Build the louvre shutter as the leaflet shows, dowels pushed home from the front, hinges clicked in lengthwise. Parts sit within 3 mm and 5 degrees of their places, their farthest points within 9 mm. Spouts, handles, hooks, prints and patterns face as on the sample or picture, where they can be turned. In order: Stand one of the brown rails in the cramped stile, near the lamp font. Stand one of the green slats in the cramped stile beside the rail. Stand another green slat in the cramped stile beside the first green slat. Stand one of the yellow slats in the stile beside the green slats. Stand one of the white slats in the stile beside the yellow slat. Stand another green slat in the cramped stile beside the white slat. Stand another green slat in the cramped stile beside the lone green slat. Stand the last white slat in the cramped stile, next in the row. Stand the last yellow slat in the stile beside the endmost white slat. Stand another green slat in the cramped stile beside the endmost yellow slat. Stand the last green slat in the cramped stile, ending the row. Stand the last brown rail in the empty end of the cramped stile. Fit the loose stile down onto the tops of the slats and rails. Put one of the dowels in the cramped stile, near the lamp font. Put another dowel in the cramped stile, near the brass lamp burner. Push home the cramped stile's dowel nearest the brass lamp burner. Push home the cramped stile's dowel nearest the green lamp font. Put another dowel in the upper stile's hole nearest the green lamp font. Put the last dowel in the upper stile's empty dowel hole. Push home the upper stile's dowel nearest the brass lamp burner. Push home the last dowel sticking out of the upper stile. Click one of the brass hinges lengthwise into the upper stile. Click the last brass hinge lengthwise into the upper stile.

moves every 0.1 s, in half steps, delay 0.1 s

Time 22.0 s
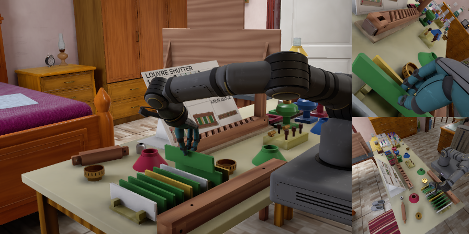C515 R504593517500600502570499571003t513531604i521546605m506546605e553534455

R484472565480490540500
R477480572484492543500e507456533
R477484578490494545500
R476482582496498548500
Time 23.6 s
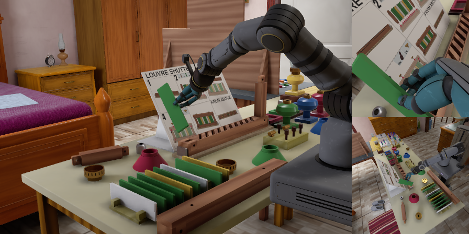C515 R499574581420555524551542575003t513531604i521546605m506546605e557511481

R560476606532532519500
R567478601533534515500
R573480597531534513500
R578482590531536511500t502511496m499496498
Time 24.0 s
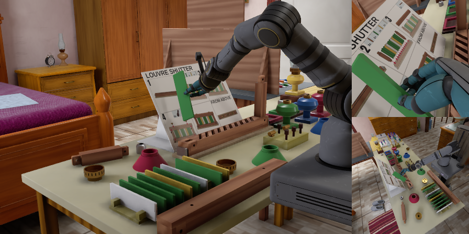C515 R510569599422540548561534571002t513531604i521546605m506546605e557510490

R584486586529536509500
R589490579530538505500
R592494573528540503500
R594496565526542500500
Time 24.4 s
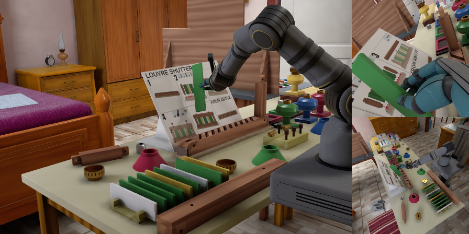C515 R525566615433526570575525562002t513531604i521546605m505547605e556512498

R595500559524542498500
R598506551522542498500
R598510545522542496500
R599516537521544494500
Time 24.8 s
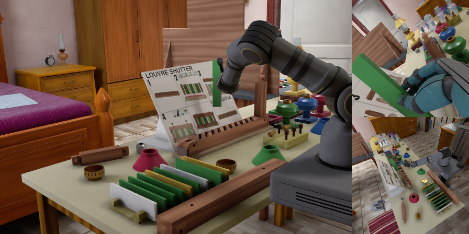C515 R542566625453515587588516545002t513531604i521546605m505547605e550520503

R597520533519544492500
R594530527517544492500
R590538523515544491500
R583548518513544491500
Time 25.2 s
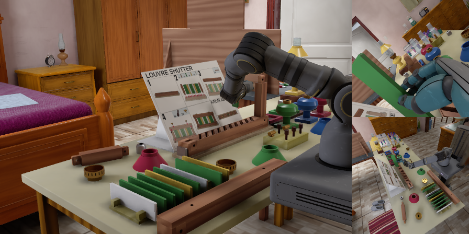C515 R559570631478506597597508522002t513531604i521546605m505547605e548528511

R573554515511540493500
R553552511507528495500
R533546507504518496500
R514528503
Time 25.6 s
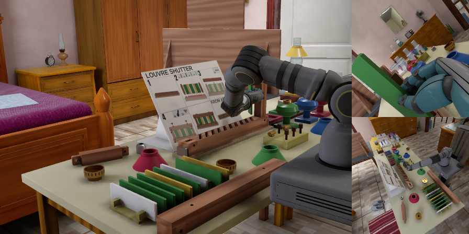C515 R572578633499500600600503501002t513531604i521546605m505547605e548537520

R504514500
hold
hold
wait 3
R500502502500500502500
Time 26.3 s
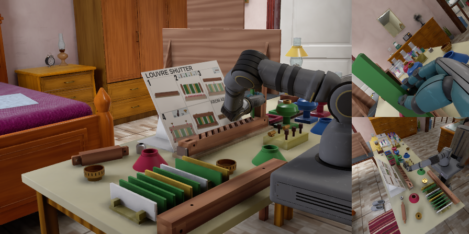C515 R573581633502500600600503498002t513531604i521546605m505547605e549540522

R498506504502502502500
R498510504502502504500
R500514502502502504500e498516504
R502520500502502504500
R504528498502504504500
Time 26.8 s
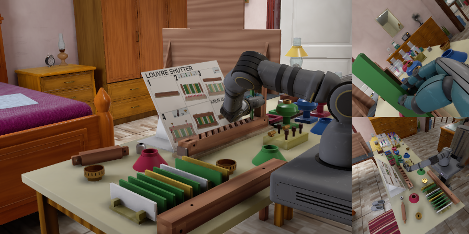C515 R573583634503499600600505497002t513531604i521546605m505547605e549541523

R502534498
R502536500
R502526500
hold
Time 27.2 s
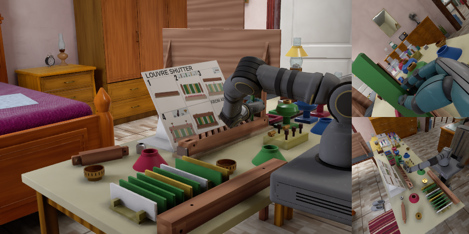C515 R573588633505498600600506496002t513531604i521546605m505547605e549545524

hold
R500500500
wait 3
Rt502510497i498493497
hold
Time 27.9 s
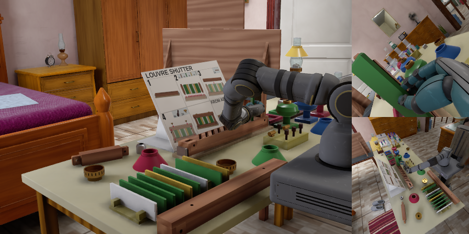C515 R573590634505498600600506496002t513531604i521546605m505547605e549546525

hold
Rt501505498i499497499m500498499
R500500498t500501500i500501500m500500501
Rt500499500m500501500
Rt500499500i500502500m500502500
Rt500498500i500502500m500503499
Rt500498500i500503500m500503500
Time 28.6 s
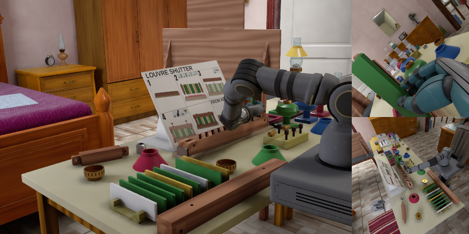C515 R573590633505498600600506496006t512529604i521548605m505548605e549546525

Rt500497500m500503500
Rt500499500i500504500
hold
Rt501500500m500501500
hold
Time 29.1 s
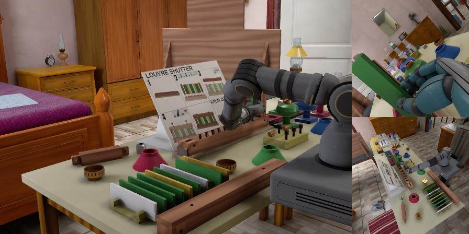C515 R573590633505498600600506496012t512527604i521552605m505552605e549546525

hold
R499500490t500499500
R498500474i499500500
R488500453496496500500
R476500437488494495500
R459500428477490492500
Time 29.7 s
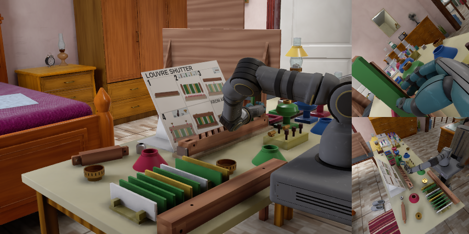C515 R572590629504499600600506496013t513526604i520553605m505552605e547545522

R443500424469486487500e490442437
R435500426463484485500e498436438
R431502425461482482500e505434442
R433502423459482482500e515432451
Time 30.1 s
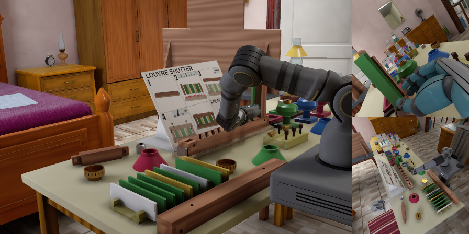C515 R563590617497515599600500503013t513526604i520553605m505552605e545535511

R433502421459482482500e522430456
R435500420459482484500e528434460
R437500418459482484500
R438502416459482484500
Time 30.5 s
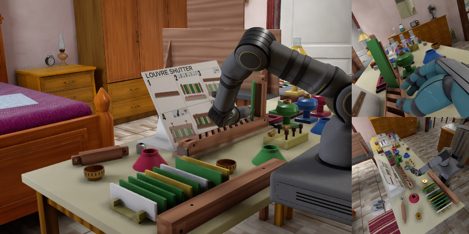C515 R551592603489539592598492515013t513526604i520553605m505552605e548523503

R440502414461482482500
R442502414461482482500
R444502412461482482500
R444502408459482482500
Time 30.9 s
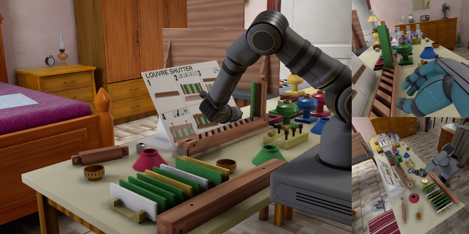C515 R540593587485560579595487528013t513526604i520553605m505552605e554513498

R446504407459482484500
R447502405459484484500
R449504403459484484500
R451504399459482482500
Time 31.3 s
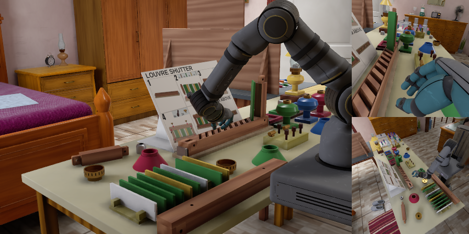C515 R531594571484578560590486541013t513526604i520553605m505552605e560507496

R453504397459482482500e511490487
R456504395459482482500e507494487
R454504393459482484500e501498488
R456504391459482484500
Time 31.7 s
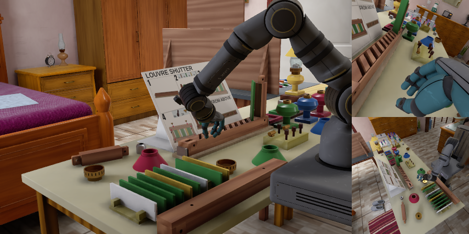C515 R522595552488592538583488554013t513526604i520553605m505552605e562505494

R458504390459482484500
R462508392461482484500
R465514398463484485500
R474522417471488487500
